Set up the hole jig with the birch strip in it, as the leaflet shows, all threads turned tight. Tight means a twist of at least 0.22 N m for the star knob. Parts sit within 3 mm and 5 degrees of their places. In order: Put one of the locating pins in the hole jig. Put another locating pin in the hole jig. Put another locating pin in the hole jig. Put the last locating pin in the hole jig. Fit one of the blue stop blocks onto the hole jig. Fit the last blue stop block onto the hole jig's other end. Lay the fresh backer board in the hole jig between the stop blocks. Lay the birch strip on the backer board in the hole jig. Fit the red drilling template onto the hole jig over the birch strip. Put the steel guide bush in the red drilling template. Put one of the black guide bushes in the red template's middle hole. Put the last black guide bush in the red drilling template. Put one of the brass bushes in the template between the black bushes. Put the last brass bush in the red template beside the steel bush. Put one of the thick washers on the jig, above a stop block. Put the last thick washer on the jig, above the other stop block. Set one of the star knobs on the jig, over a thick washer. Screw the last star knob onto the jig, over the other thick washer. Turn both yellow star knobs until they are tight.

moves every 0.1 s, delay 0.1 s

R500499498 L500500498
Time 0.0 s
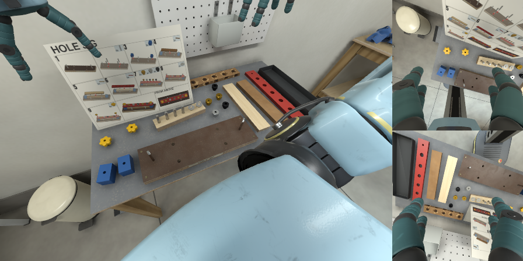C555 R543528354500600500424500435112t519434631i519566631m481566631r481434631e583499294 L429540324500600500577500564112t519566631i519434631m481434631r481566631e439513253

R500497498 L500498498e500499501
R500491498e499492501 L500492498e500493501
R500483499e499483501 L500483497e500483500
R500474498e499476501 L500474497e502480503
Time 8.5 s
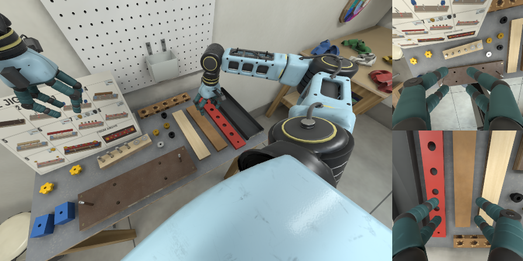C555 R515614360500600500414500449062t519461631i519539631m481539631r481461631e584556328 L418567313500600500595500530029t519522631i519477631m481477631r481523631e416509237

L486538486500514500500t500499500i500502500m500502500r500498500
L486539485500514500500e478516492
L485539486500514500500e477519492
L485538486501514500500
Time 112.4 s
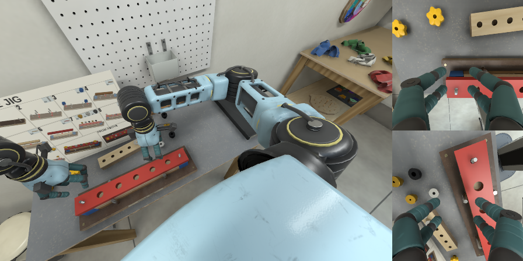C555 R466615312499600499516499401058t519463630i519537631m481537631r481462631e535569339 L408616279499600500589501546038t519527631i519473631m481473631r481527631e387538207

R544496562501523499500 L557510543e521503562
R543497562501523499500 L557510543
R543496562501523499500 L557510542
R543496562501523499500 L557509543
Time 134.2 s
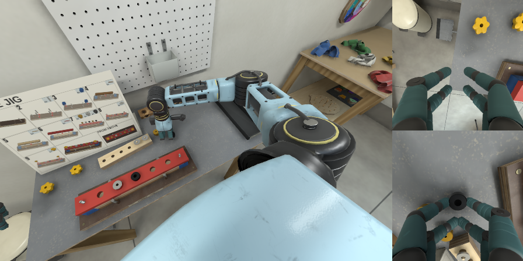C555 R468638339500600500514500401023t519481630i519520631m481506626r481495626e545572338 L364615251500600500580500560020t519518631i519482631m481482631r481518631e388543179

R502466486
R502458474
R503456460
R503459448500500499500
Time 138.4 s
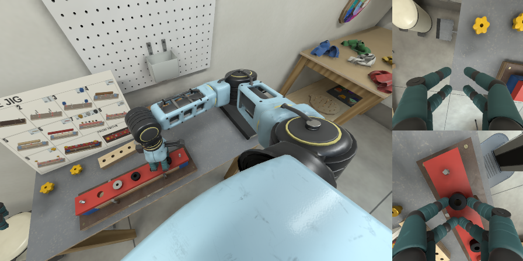C555 R470622300500600500514500401027t519479631i519522631m481508627r481494627e536571338 L364615251500600500580500560020t519518631i519482631m481482631r481518631e388543180

R501496500t500492500i500508500m500513503r500485503
R501490504500502500500t500495500i500505500m500515503r500484503
R500483510500504500500t500498500i500501500m500513503r500486503e502490503
R497482526500511500500m500508502r500491502e506487504
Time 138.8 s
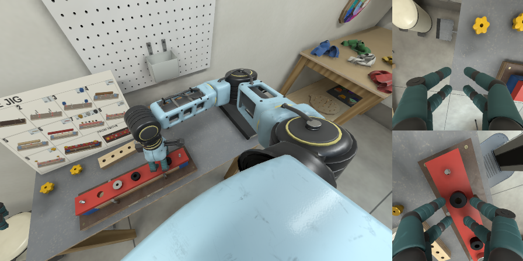C555 R470621300500600500513500401040t519472631i519528631m481520629r481480629e536570339 L364615251500600500580500560020t519518631i519482631m481482631r481518631e388543180

R495486542500519500500m500505501
R493496557500525500500
R492505566500529501500r500498500
R492513569500531501500
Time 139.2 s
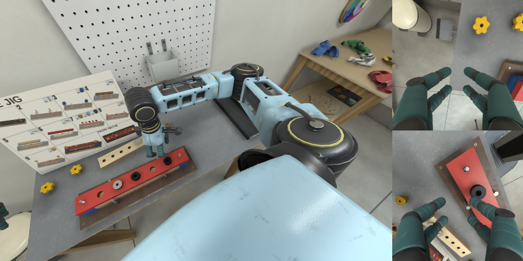C555 R468617313501600500494500400039t519472631i519527631m481526631r481474631e539567340 L364615251500600500580500560020t519518631i519482631m481482631r481518631e388543180

R492517571501532500500
R492519571501532500500
R491520570501531500500
R492522567501529501500
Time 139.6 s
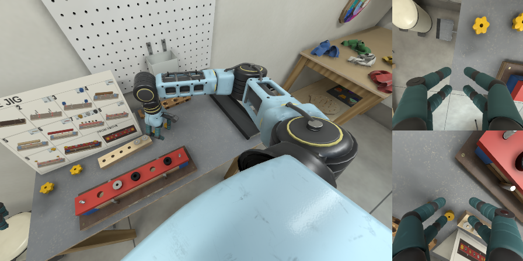C555 R465622335501600499461499408039t519472631i519527631m481526631r481473631e542567340 L364615251500600500580500560020t519518631i519482631m481482631r481518631e388543179

R493525561502527501500
R495525547502521501500
R497523533502515500500
R498516518
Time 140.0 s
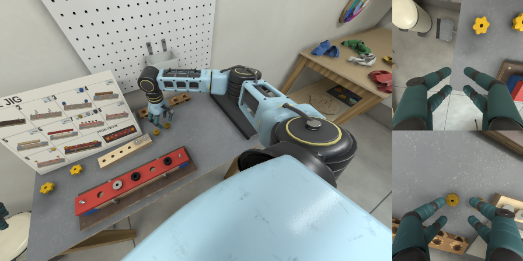C555 R463629353500600499437499422039t519472631i519527631m481526631r481473631e538569339 L364615251500600500580500560020t519518631i519482631m481482631r481518631e388543179

R500509508
hold
hold
hold
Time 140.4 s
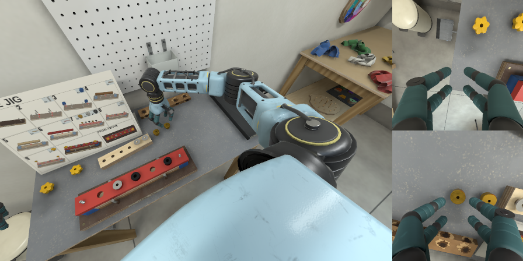C555 R462633356501600500434500425039t519472631i519527631m481526631r481473631e536571338 L364615251500600500580500560020t519518631i519482631m481482631r481518631e388543179

R501506499
R502511499
R502516499e498502499
R502516499e498502499
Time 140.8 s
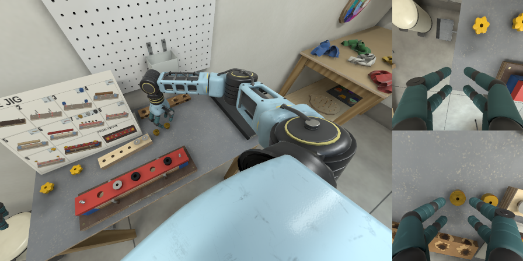C555 R462635356501600500434500425039t519472631i519527631m481526631r481473631e536571338 L364615251500600500580500560020t519518631i519482631m481482631r481518631e388543179

R501511500e498502499
R501506499500500501500
hold
hold
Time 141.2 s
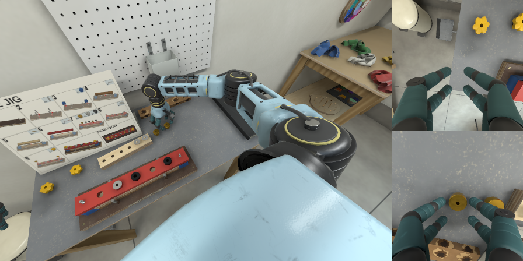C555 R462638356500600500434500425039t519472631i519527631m481526631r481473631e536572338 L364614251500600500580500560020t519518631i519482631m481482631r481518631e388543179

hold
Rt500506500i500494500m500495500r500506500
Rt500512500i500488500m500489500r500512500
Rt500512500i500488500m500489500
Rr500508500
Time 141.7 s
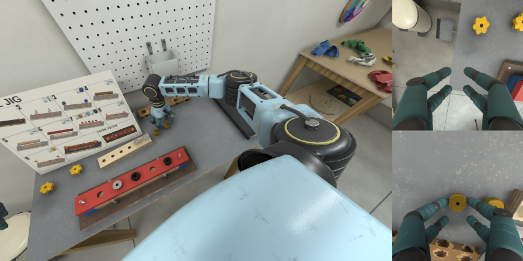C555 R462638356500600500434500425029t519478631i519523631m481522631r481478631e536572338 L364614251500600500580500560020t519518631i519482631m481482631r481518631e388543179

Rt500505497i500490496m500495497r500506497
R501500500t500511495i500480491m500487494r500513494
Rt500516492i500473487m500481490r500519490
Rm500485493r500515492
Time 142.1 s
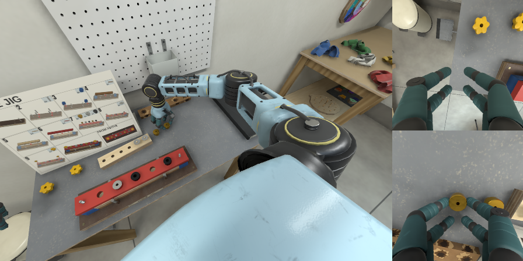C555 R462638356500600500434500425025t519480631i519521632m481512628r481488629e536572338 L364614251500600500580500560020t519518631i519482631m481482631r481518631e388543179

Rt500519493i500472488m500489495r500511495
hold
hold
hold
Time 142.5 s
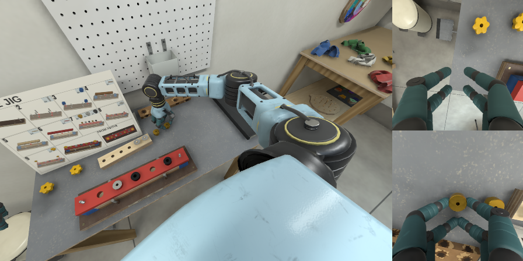C555 R462638356500600500434500425024t519481630i519520631m481506626r481494626e536572338 L364614251500600500580500560020t519518631i519482631m481482631r481518631e388543179

hold
R501498499
hold
hold
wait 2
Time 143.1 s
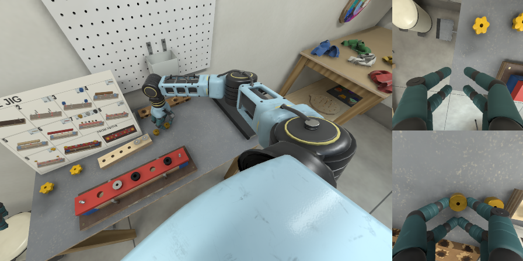C555 R462638356500600500434500425024t519481630i519521632m481506626r481494626e537572338 L364614251500600500580500560020t519518631i519482631m481482631r481518631e388543179

R501491498
R500483494
R500473483
R499467470
R498467457
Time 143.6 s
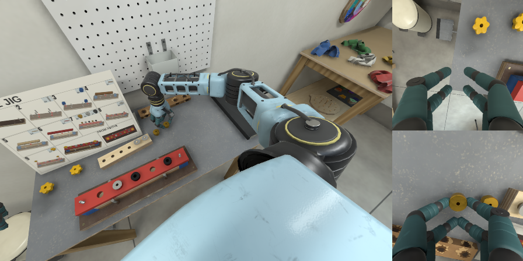C555 R462634355500600500434500425024t519481630i519521632m481506626r481494626e537570338 L364614251500600500580500560020t519518631i519482631m481482631r481518631e388543179

R498469447
R497475439
R497479435
R497482434
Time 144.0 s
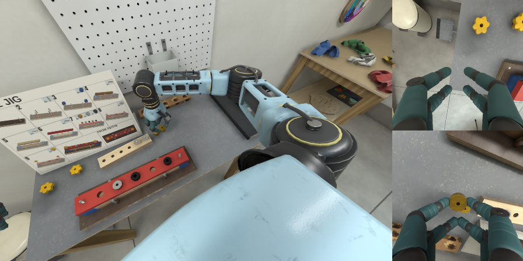C555 R461624340499600501434500425024t519481630i519521632m481506626r481494626e538569339 L364614251500600500580500560020t519518631i519482631m481482631r481518631e388543179

R497484433e483499498
R497485433t499517494i500471487
R497486433
R498488436
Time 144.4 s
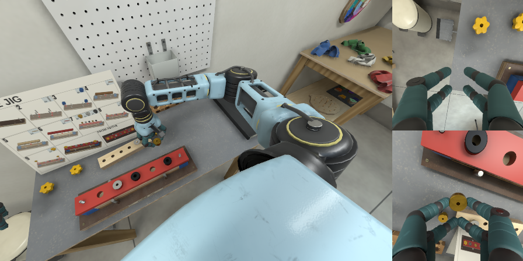C555 R460619320499600501434500425024t519481630i519521632m481506626r481494626e534569339 L364614251500600500580500560020t519518631i519482631m481482631r481518631e388543179

R498492441
R499498453
R499503466
R500505480
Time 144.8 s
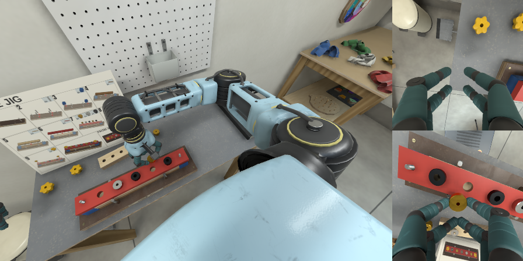C555 R458617301500600501434501425024t518481630i519521632m481506626r481494626e526570337 L364614251500600500580500560020t519518631i519482631m481482631r481518631e388543180

hold
R501501496499500500500
hold
hold
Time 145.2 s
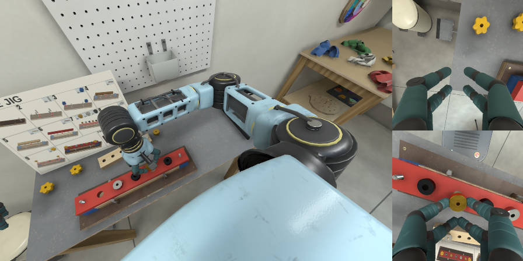C555 R458618296500600500434500425024t518481630i519521632m481506626r481494626e524571335 L364614251500600500580500560020t519518631i519482631m481482631r481518631e388543180

hold
R502501499
R503503499
R503505499
R503505500i500471486
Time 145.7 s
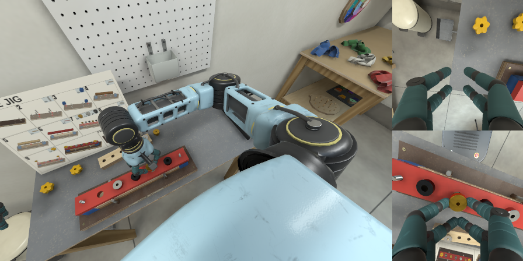C555 R458619296500600500434500425024t518481630i519521632m481506626r481494626e524572335 L364614251500600500580500560020t519518631i519482631m481482631r481518631e388543180

R502504500
R502504500
R501504500
R501505500
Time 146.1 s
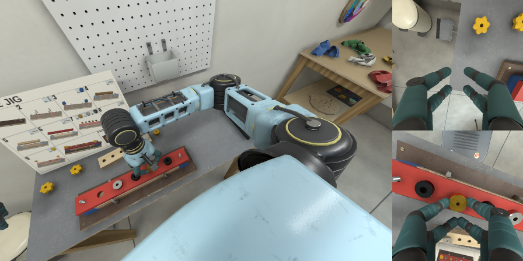C555 R459620296500600500434500425024t518481631i519520631m481506626r481494626e524572335 L364614251500600500580500560020t519518631i519482631m481482631r481518631e388543180

R501506500
R502506500
hold
hold
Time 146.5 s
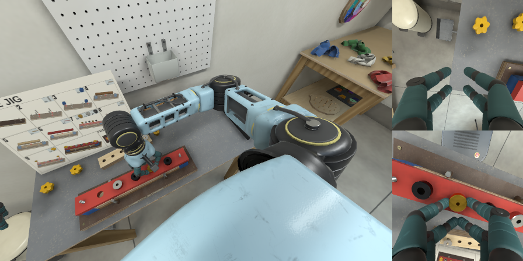C555 R458622296500600500434500425024t518481631i519520631m481506626r481494626e524573335 L364614251500600500580500560020t519518631i519482631m481482631r481518631e388543180

hold
Rt500509497i499485494m500495497r500505497
Rt500501500i500501500m500499500r500499500
R502500499t500498500i500502500m500502500r500498500
R501499499t500496500i500504500m500504500r500496500
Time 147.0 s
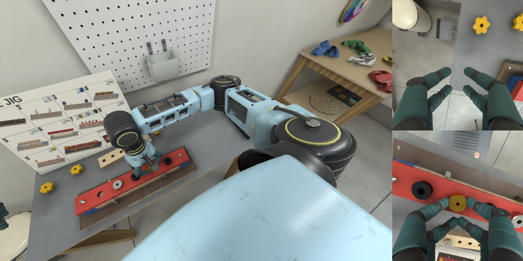C555 R459622296500600500433500425025t518480631i519521631m481506626r481493627e525573335 L364614251500600500580500560020t519518631i519482631m481482631r481518631e388543180

Rt500492500i500507500m500513502r500488502
R501497500t500492500i500508500m500515503r500485503
R501491503500502500500t500497500i500503500m500514503r500486503
R501484509500505500500m500510503r500490503
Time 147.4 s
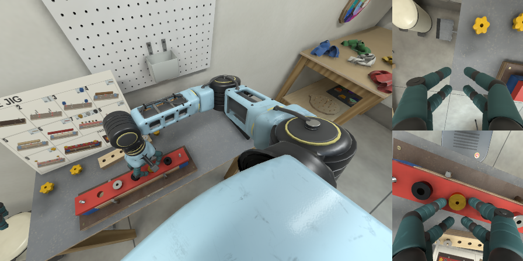C555 R459622296500600500434500425039t518472631i519527631m481516628r481484628e524573335 L364615251500600500580500560020t519518631i519482631m481482631r481518631e388543180

R500483523500514500500
R498487538500523500500i500499500m500504501
R497496552500531500500r500498500
R497504561500535500500
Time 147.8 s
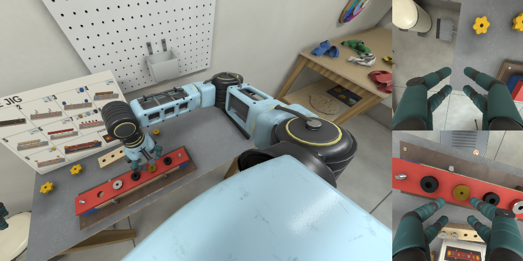C555 R458618302500600500425500433040t518472631i519528631m481526631r481474631e526571336 L364614251500600500580500560020t519518631i519482631m481482631r481518631e388543180

R497511565501537500500
R497515566501538501500
R497518566501538501500
R497521565501538501500e504502500
